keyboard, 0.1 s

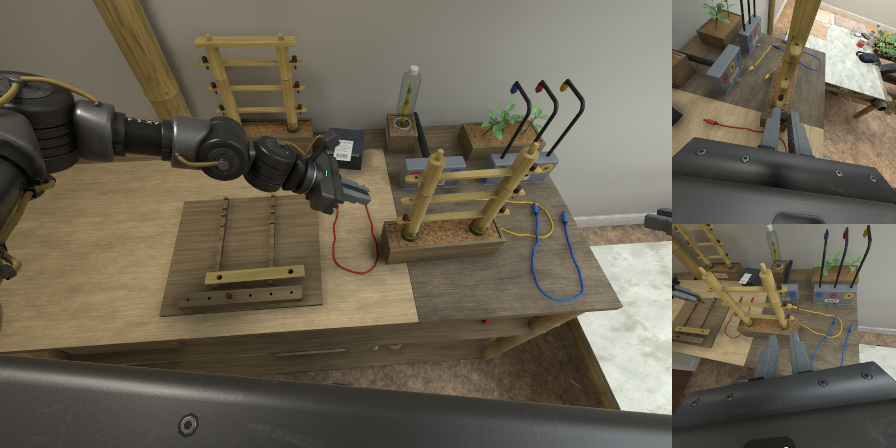R 481 398 264, -32 62 72, 91 0 41, 17. L 56 529 411, 82 56 12, 14 0 -99, 12. Base. Head 5 57. Camera 795, 0 84 54, 100 0 0

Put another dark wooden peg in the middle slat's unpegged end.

L> d15 r1 w2 x12
